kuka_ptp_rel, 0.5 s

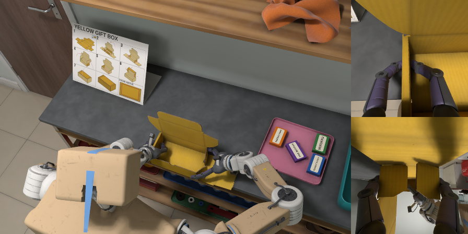R joints 80 40 -105 90 -24 25 -35, 424 -89 35, 0 81 -58, -100 0 -1, 120, tips 0 -69 147, 0 68 148. L joints 37 16 -55 111 -58 -91 -156, 452 109 19, 73 0 -68, 0 -100 0, 4, tips 0 7 145, 0 -13 147. Torso joints 413. Base. Camera -177 -414 1397, 47 31 -83, 40 -91 -11

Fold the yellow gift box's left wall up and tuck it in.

R: PTP_REL {A1 0.27, A2 0.22, A3 0.00, A4 0.17, A5 -0.35, A6 0.18, A7 0.11}
R: GRIP(117.2)
R: SET_thumb({thumb_x 0.0, thumb_y -16.6, thumb_z -3.4})
R: SET_index({index_x 0.0, index_y 26.0, index_z -4.0})
L: PTP_REL {A1 0.71, A2 0.41, A3 -1.29, A4 0.01, A5 0.18, A6 0.07, A7 1.32}
L: GRIP(0.0)
L: SET_thumb({thumb_x 0.0, thumb_y 11.6, thumb_z 5.2})
L: SET_index({index_x 0.0, index_y -24.6, index_z 11.4})
